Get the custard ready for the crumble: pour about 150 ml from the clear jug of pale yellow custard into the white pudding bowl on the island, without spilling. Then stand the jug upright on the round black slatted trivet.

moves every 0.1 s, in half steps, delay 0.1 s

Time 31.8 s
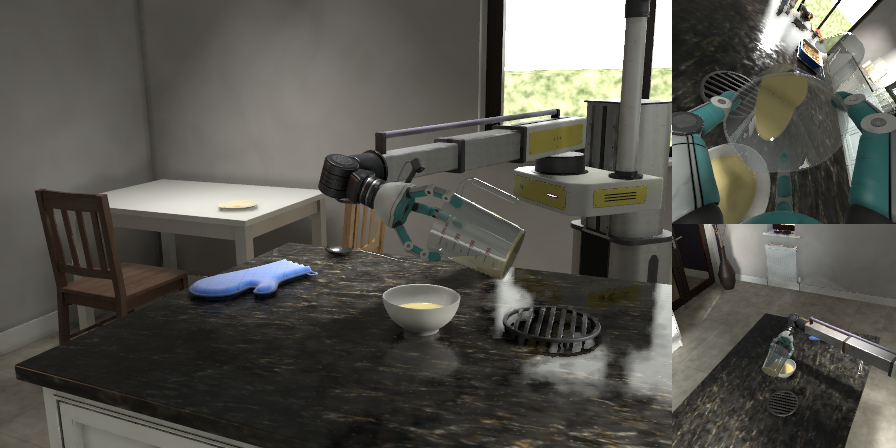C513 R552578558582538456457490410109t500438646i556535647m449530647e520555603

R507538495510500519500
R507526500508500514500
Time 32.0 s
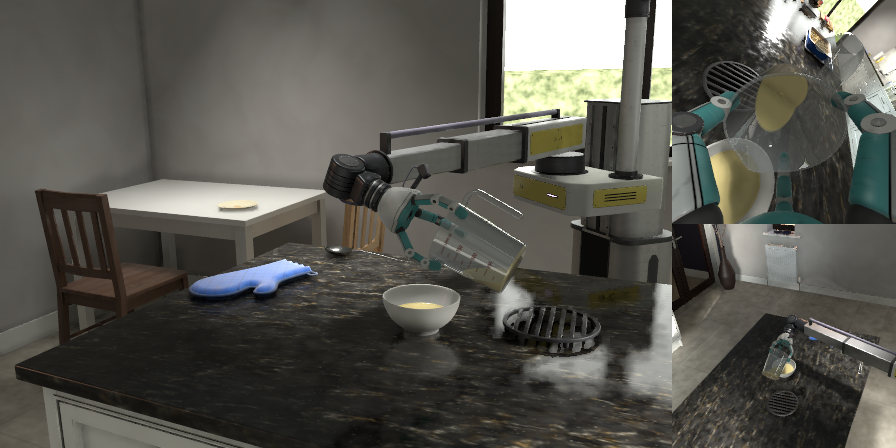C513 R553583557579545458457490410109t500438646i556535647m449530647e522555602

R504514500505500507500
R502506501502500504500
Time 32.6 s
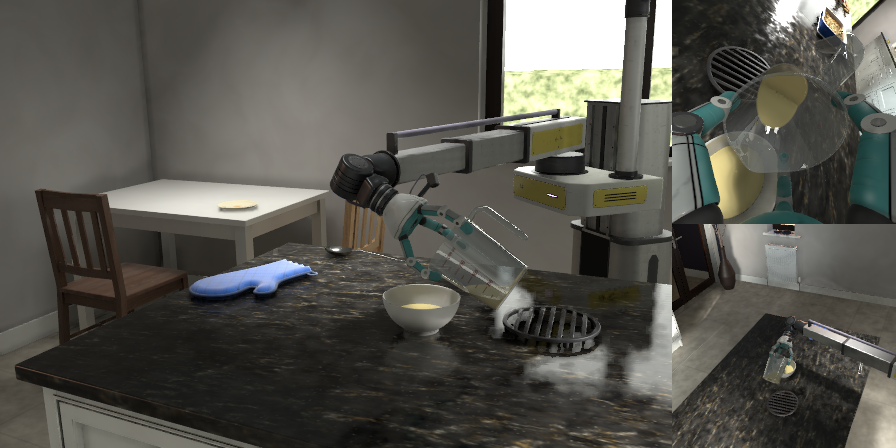C513 R553586557576551459458491410109t500438646i556535647m449530647e524555601

R500484500e500484500
R500470500e500470500
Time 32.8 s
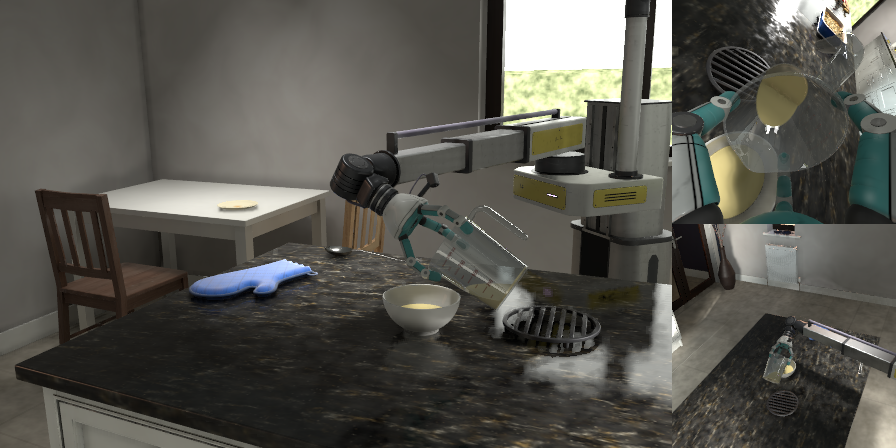C513 R553586557576551459458491410109t500438646i556535647m449530647e524553601

R500456500e497462501
R499444502e496456502
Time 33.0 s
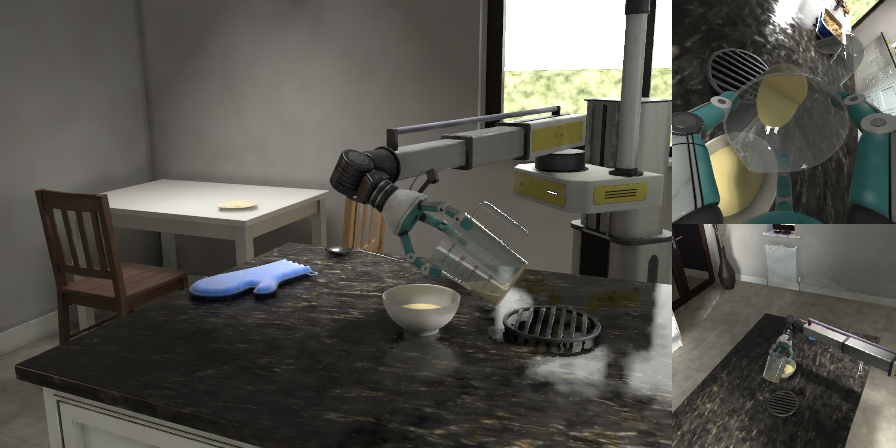C513 R553582557576551459458491410109t500438646i556535647m449530647e524549601

R499442502e496456502
R499446502e497456501
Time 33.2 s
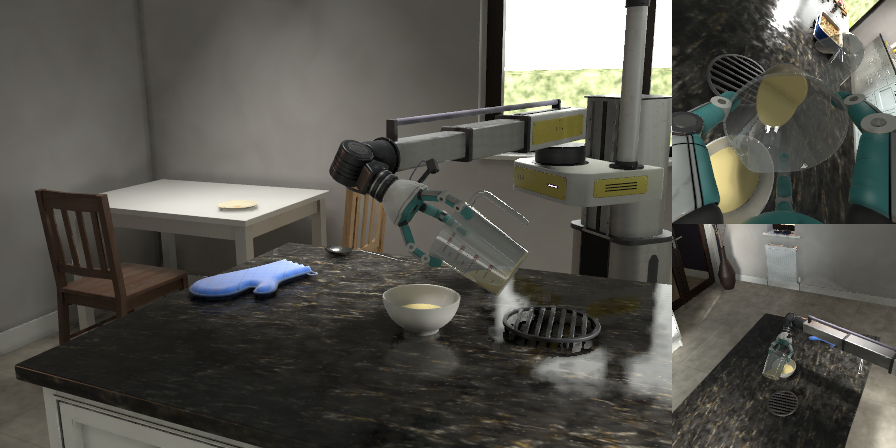C513 R553576557576550459458491410109t500438646i556535647m449530647e523544601

R500448500e499456502
R502448501e499456502
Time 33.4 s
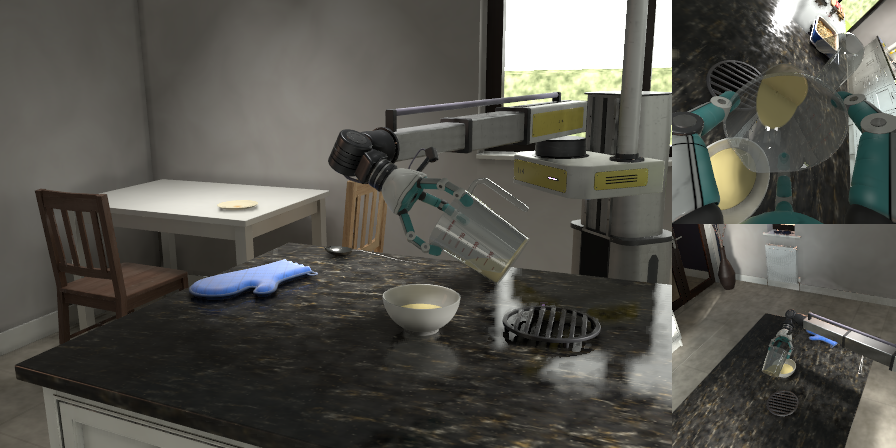C513 R553572557576550459458491410109t500438646i556535647m449530647e523542601

R502448501e500456500
R500448500e500456500
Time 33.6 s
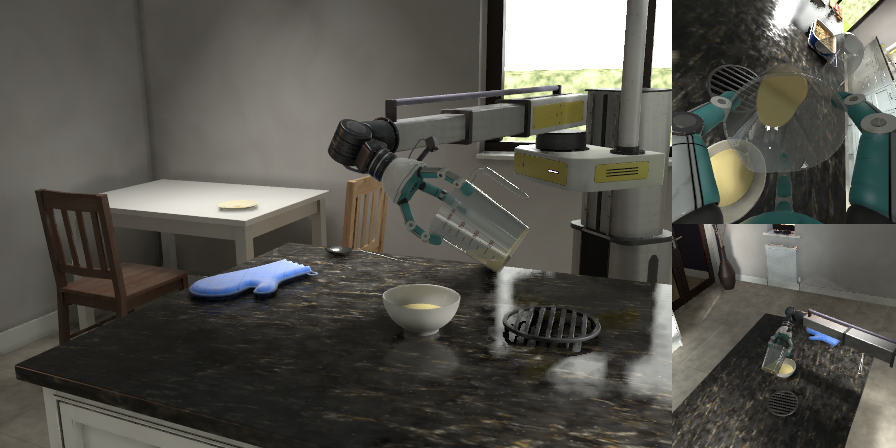C513 R553566557576550459458491410109t500438646i556535647m449530647e524534601

R500448500e497456501
R499452502e500456500
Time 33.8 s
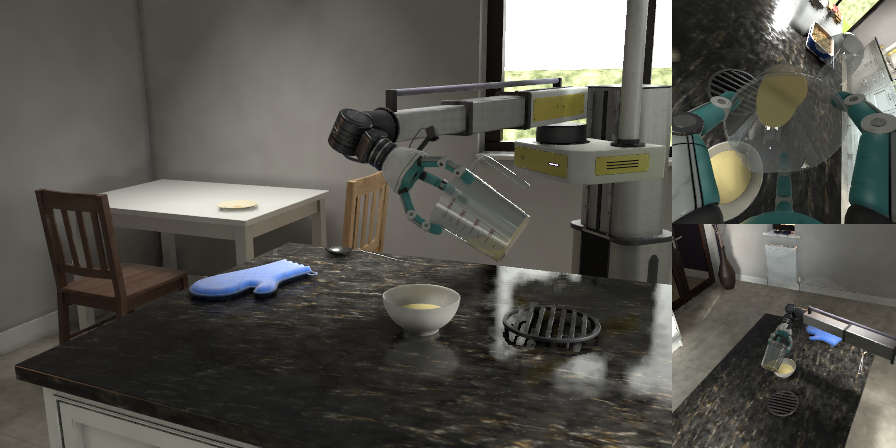C513 R553561557576550459458491410109t500438646i556535647m449530647e523529601

R499462502e503456499
R500476500e503474499
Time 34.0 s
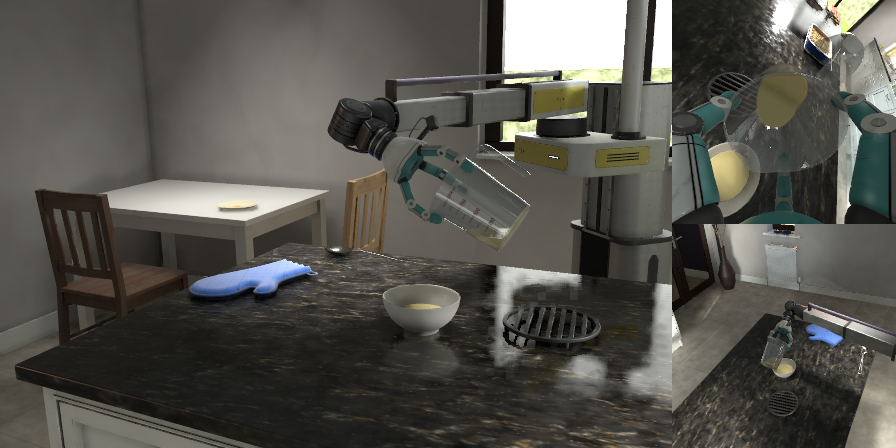C513 R553558557576550459458491410109t500438646i556535647m449530647e524527601

hold
hold
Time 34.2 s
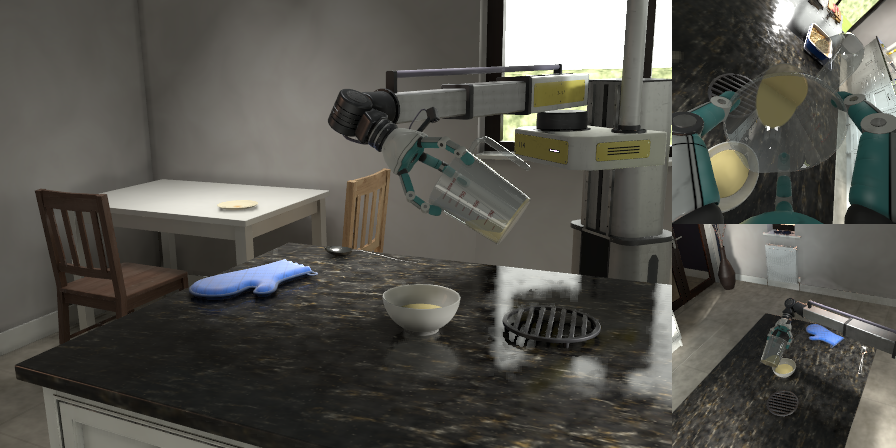C513 R553555557576551459458491410109t500438646i556535647m449530647e524523601

hold
hold
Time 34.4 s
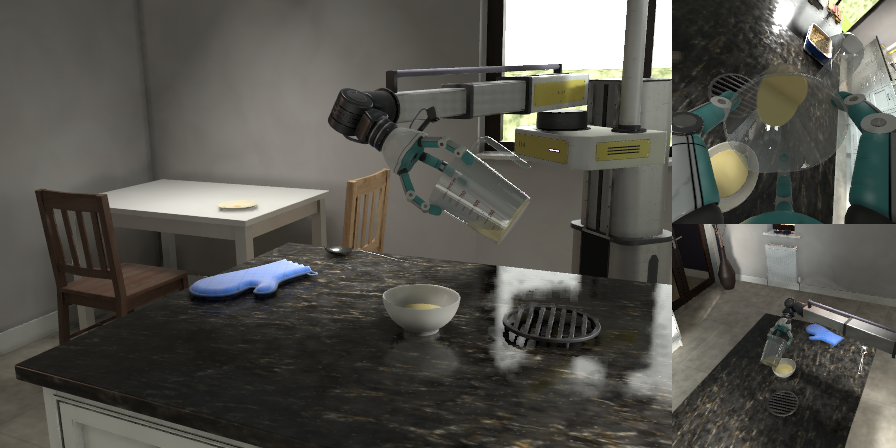C513 R553555557576551459458491410109t500438646i556535647m449530647e524523601

R501502503502500501500
R502508501502500504500
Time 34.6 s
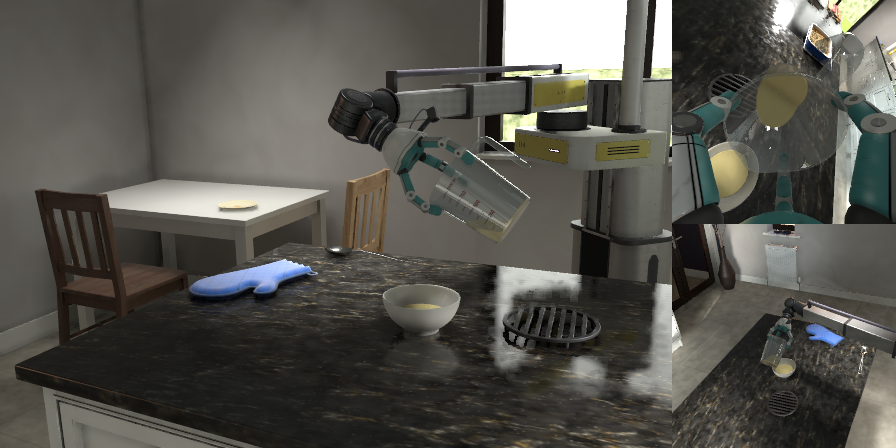C513 R553555557576551459458491410109t500438646i556535647m449530647e524523601

R504516498504500509500
R507524495506500513500
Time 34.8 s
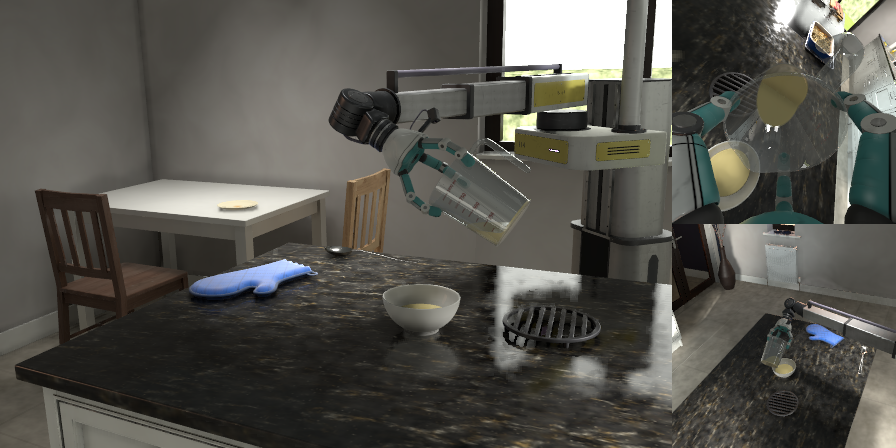C513 R554556557574554460458491410109t500438646i556535647m449530647e525523600

R509534496511500518500
R509540496512500523500
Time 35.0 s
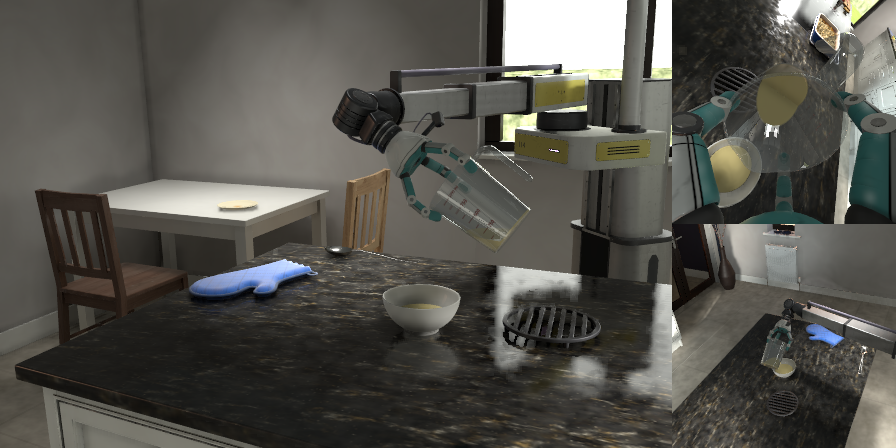C513 R554559556572558462458492409109t500438646i556535647m449530647e527523599

R509546496514500527500
R510546494515500530500
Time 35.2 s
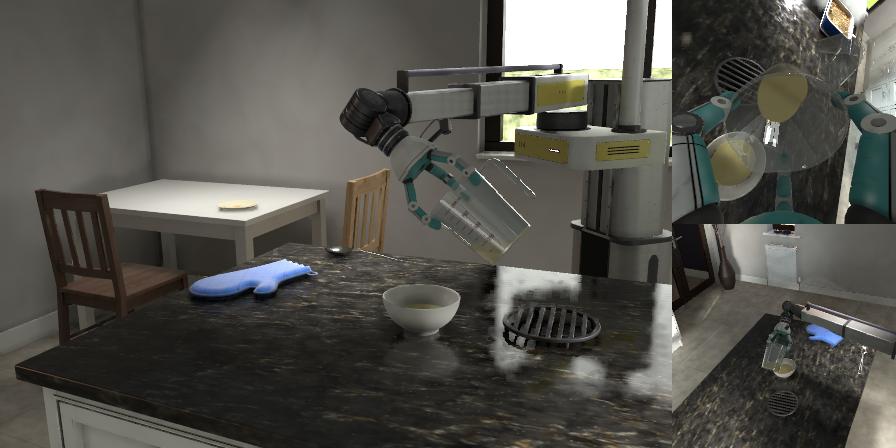C513 R555565556565568465459492409109t500438646i556535647m449530647e533523596

R510544494515500530500
R512540495515500530500
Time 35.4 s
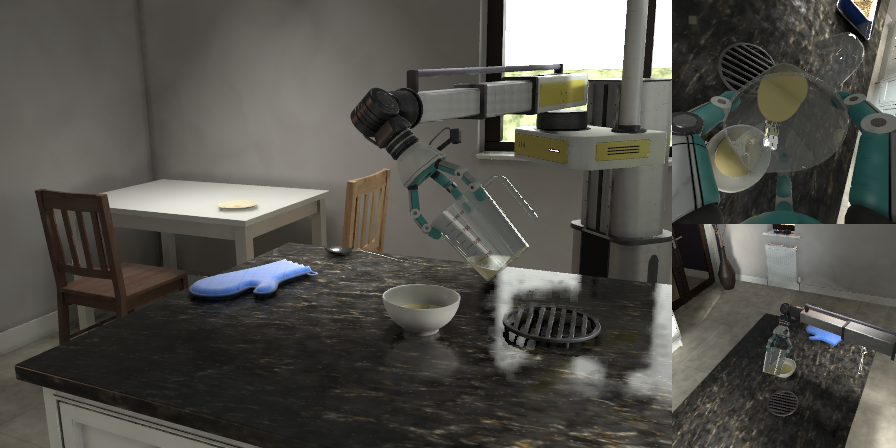C513 R556570555557576470460493409109t500438646i556535647m449530647e538523593

R514538499517500531500
R521534500517500531500
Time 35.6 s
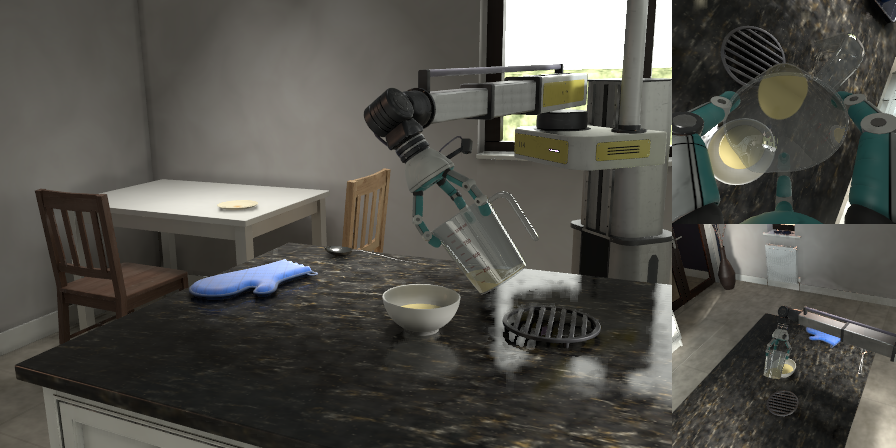C513 R557575555548584474461494408109t500438646i556535647m449530647e545523591

R535528499515500530500
R548524505516500528500
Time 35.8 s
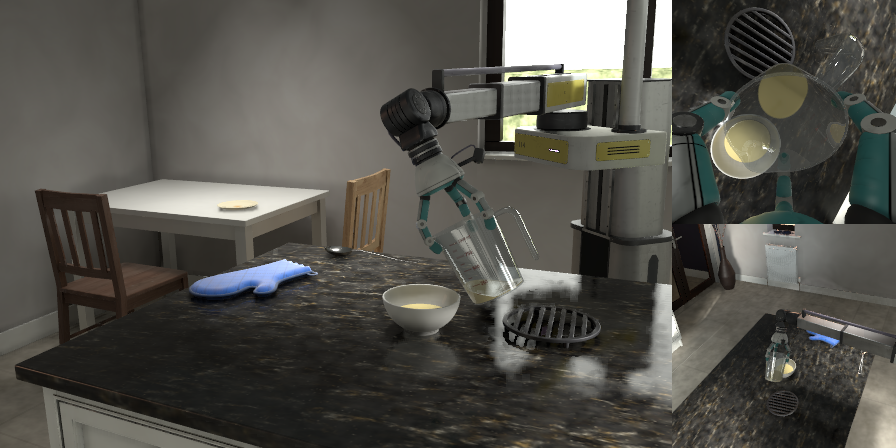C513 R560579555538591480462496408109t500438646i556535647m449530647e553523588

R553518505514500527500
R561512503512500523500
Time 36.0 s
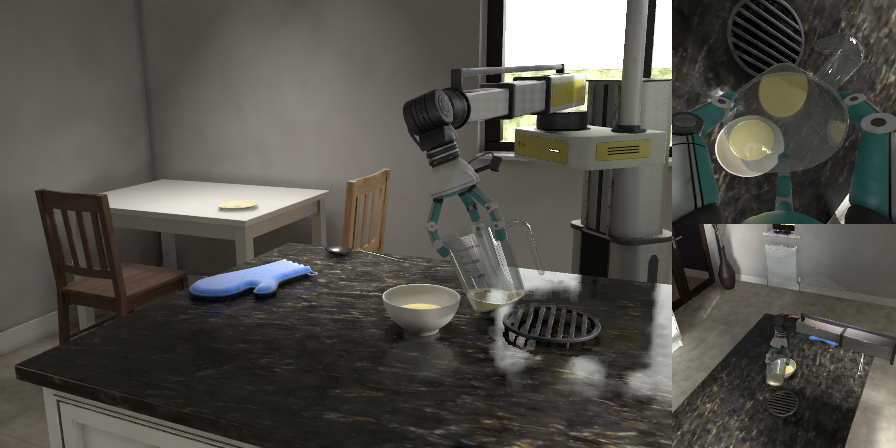C513 R565582556528595486462497408109t500438646i556535647m449530647e564523586

R565510503511500520500
R567508504510500519500
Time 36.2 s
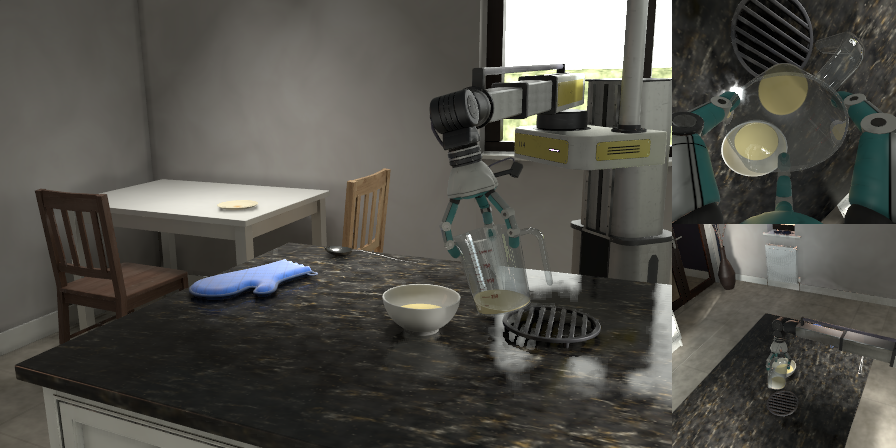C513 R572583556519598490462498407109t500438646i556535647m449530647e574523584

R570506511511500518500
R571504509509500517500
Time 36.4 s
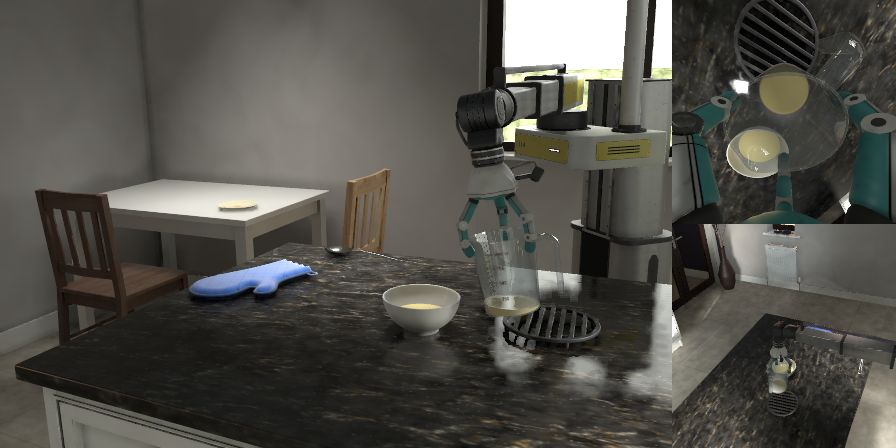C513 R579584556512599494462499407109t500438646i556535647m449530647e585523584

R573502505506500513500
R568500507506500510500
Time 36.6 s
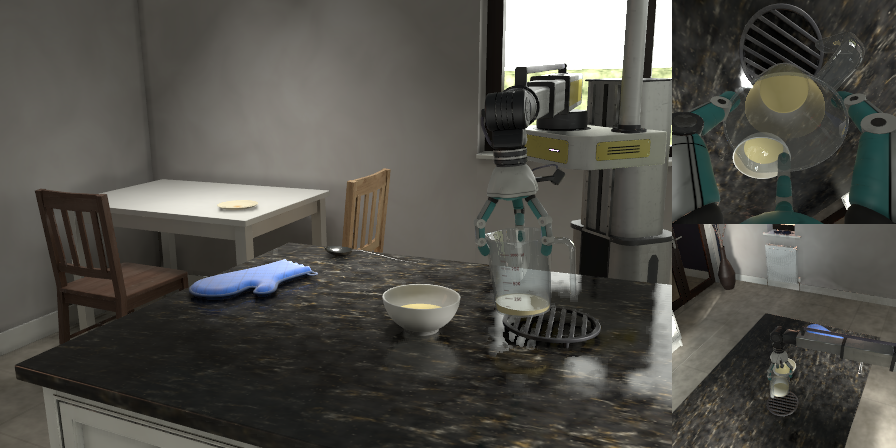C513 R587585557506600497462499407109t500438646i556534647m449530647e595523583

R558500508505500507500
R550500506502500504500
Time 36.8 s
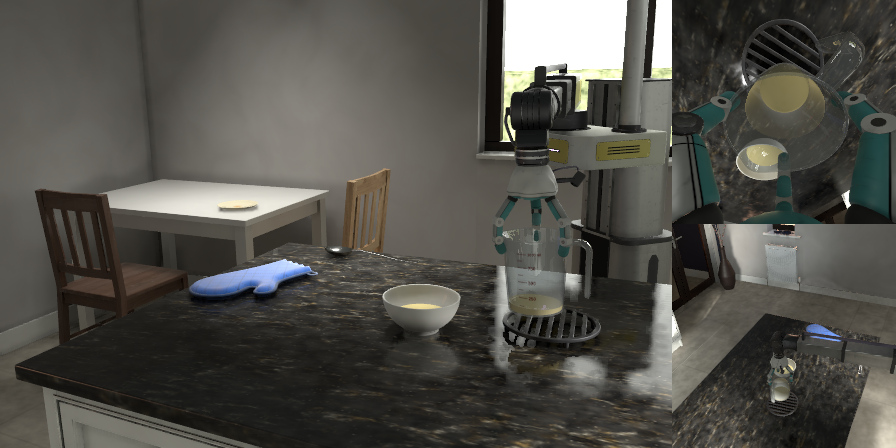C513 R594585558502600499462500407109t500438646i556534647m449530647e603523583

R536500505502500501500
R523500504
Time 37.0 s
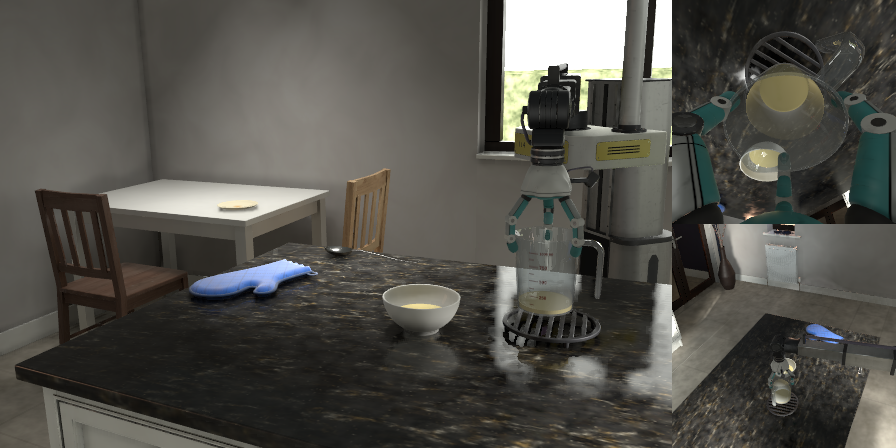C513 R599585559501600500462500407109t500438646i556534647m449530647e607523584

R509500501500500500500
hold
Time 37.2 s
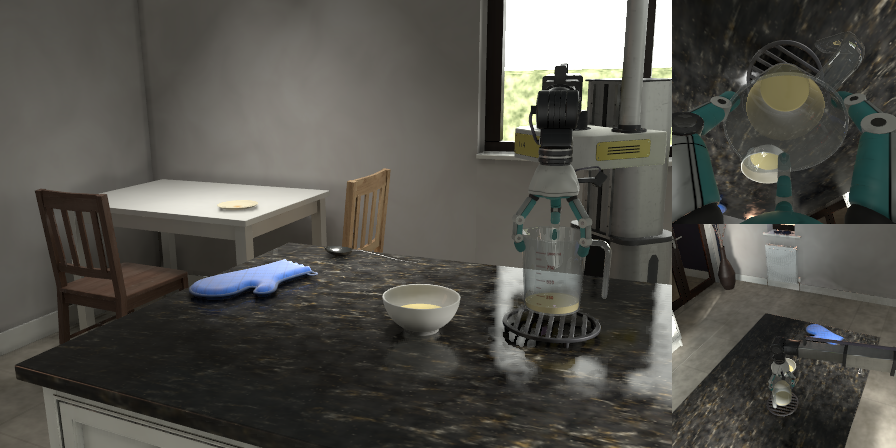C513 R601585559501600500462500407109t500438646i556534647m449530647e608523584

hold
hold
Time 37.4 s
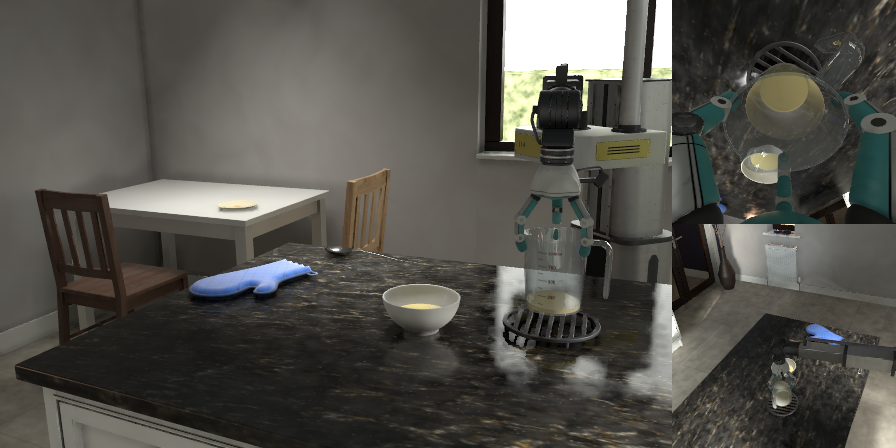C513 R601585559500600500462500407109t500438646i556534647m449530647e608523584

hold
R499510502e500512500
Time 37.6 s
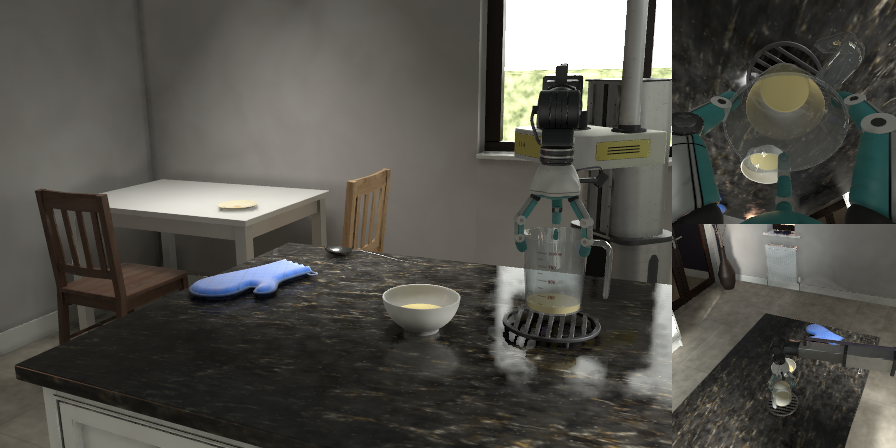C513 R601585559501600500462500407109t500438646i556534647m449530647e608523584

R500526500e500528500
R500536500e500538500
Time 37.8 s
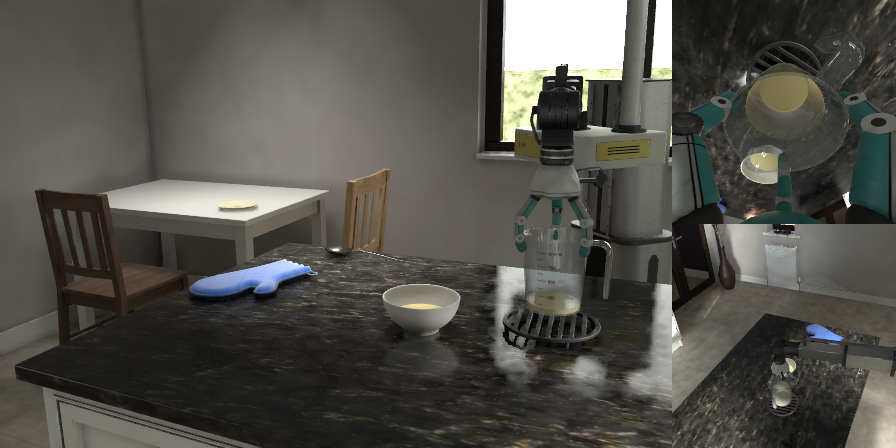C513 R600586559501600500462500407109t500438646i556534647m449530647e608526584

R500534500e500536500
R501520503e500522500
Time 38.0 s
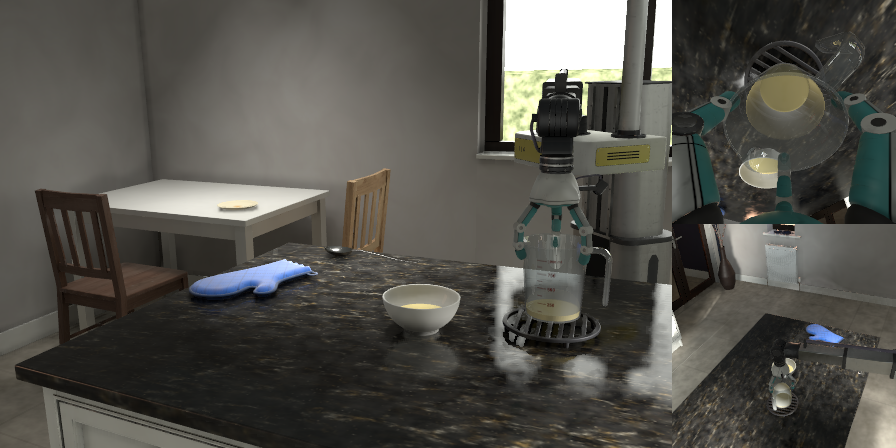C513 R601590559501600500462500407109t500438646i556534647m449530647e608530584

hold
hold
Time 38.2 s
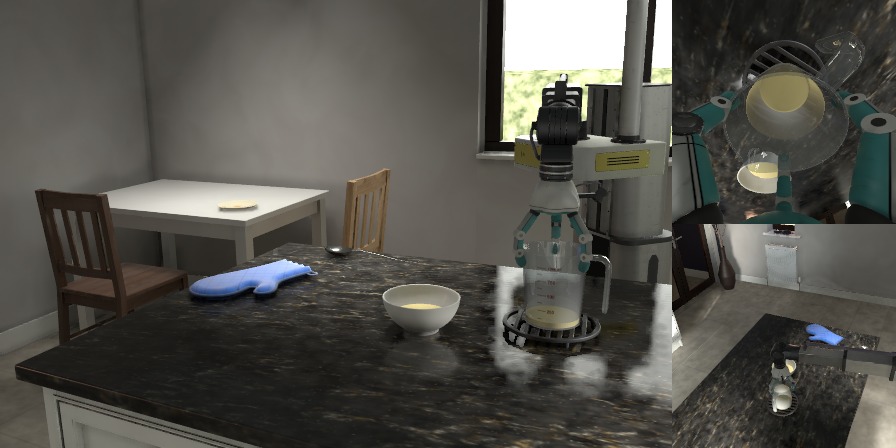C513 R601592559500600500462500407109t500438646i556534647m449530647e608531584

Rt500528499i461477494m536477492
R498500499t500514500i480488500m518489499
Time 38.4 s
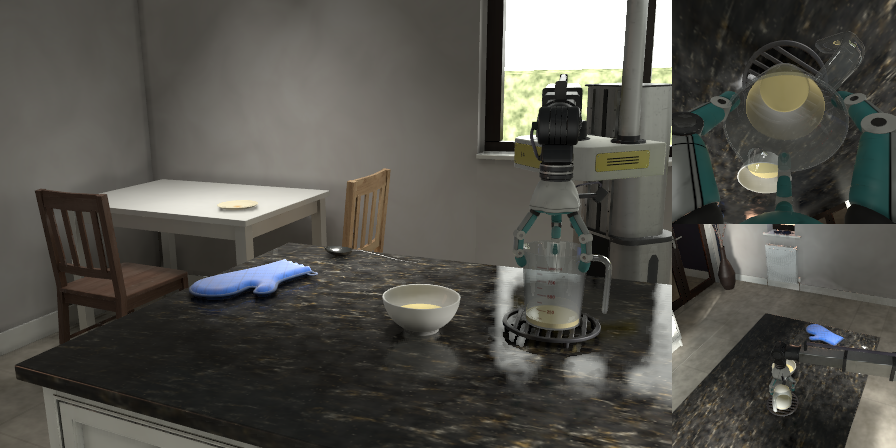C513 R601592559500600500462500407109t500438646i556534647m449530647e608530584

Rt500500499i500500501m500500501
Rt500499500i501500500m500501500
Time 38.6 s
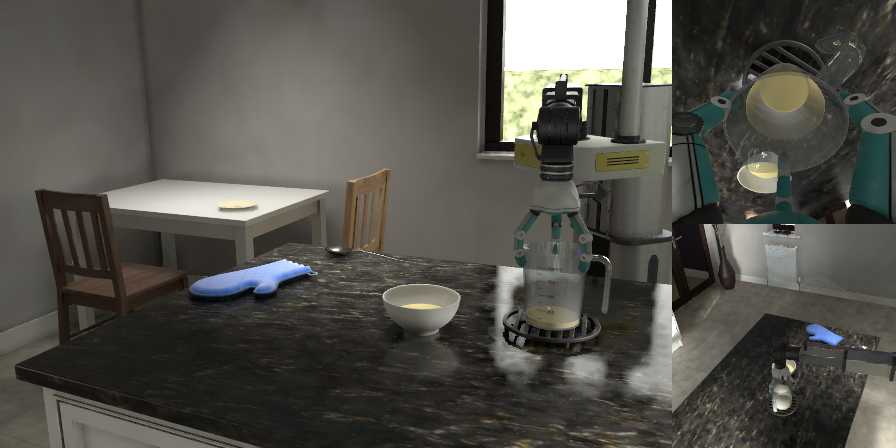C513 R601592559500600500462500407109t500437646i556535647m449530647e608530584

hold
Rt500500501i499500500m499500500
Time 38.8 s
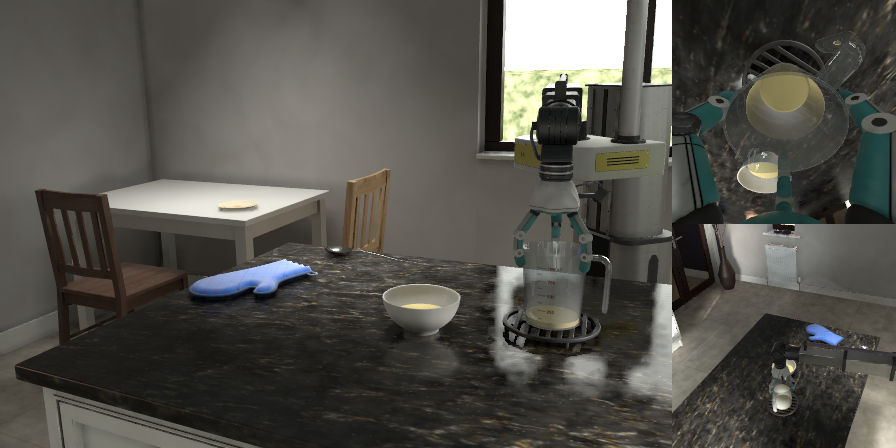C513 R600592559500600500462500407113t500435646i558535647m447531647e608530584

Rt500499500i500501500m499500500
Rt500495500i504502500m495503500
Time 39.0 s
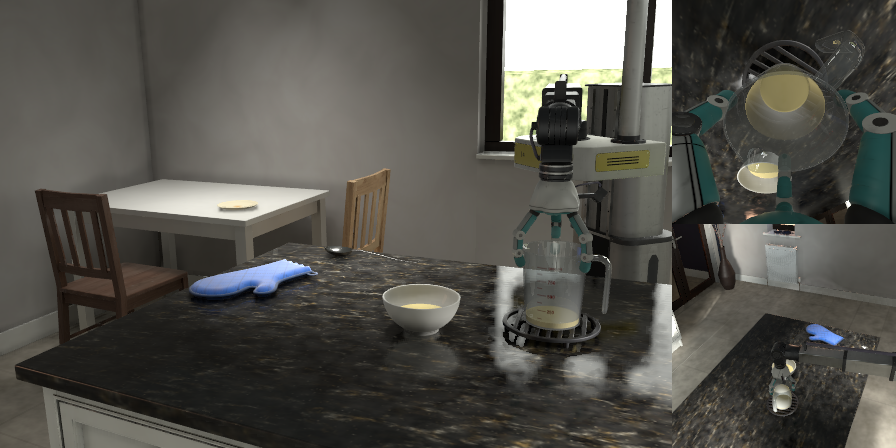C513 R600592559501600500462500407114t500435646i558536647m447531647e608530584

Rt500491500i509504500m491505500
Rt500490500i511504500m488506500
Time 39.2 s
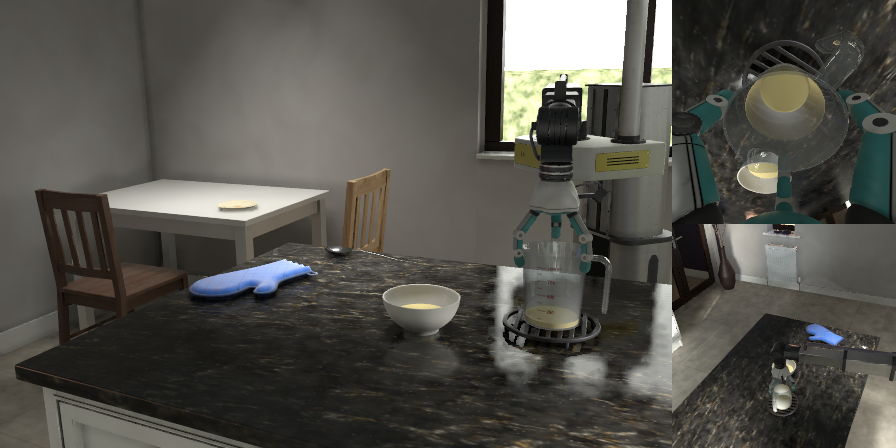C513 R600592559501600500462500407120t500432646i560537647m445532647e608530584

Ri509504500m490506500
Rt500496500i504501500
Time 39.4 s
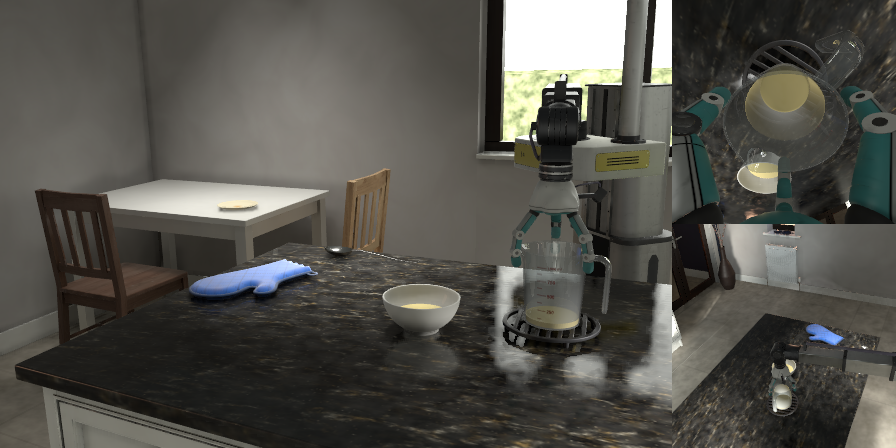C513 R600592559501600500462500407132t500426646i567540647m439536647e608530584

Ri500499500
Ri498498500
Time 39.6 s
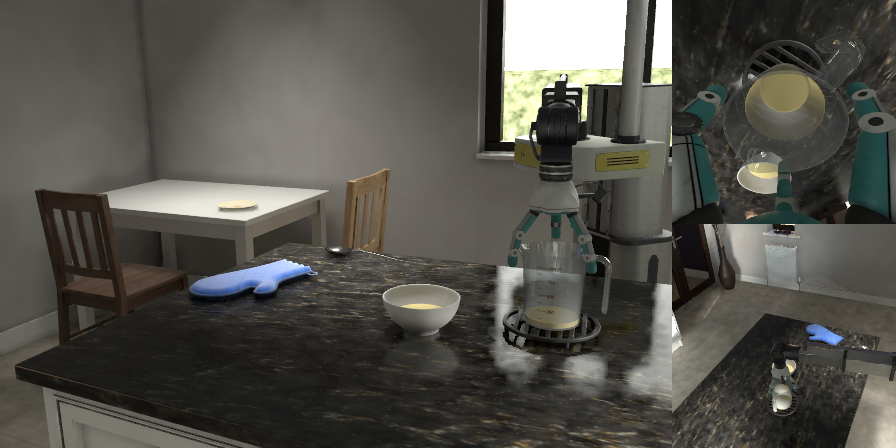C513 R600592559501600500462500407142t500423646i571541647m433539647e608530584

Ri498499500
Ri498499500
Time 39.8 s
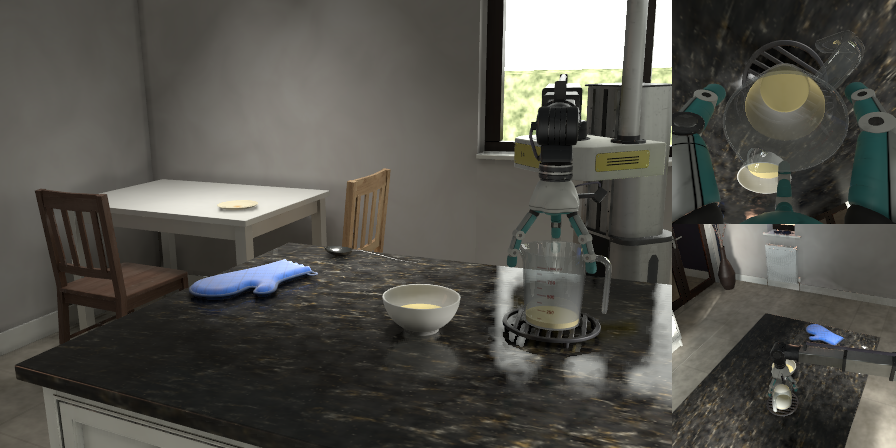C513 R600592559501600500462500407141t500422646i569540647m433539647e608530584

hold
hold
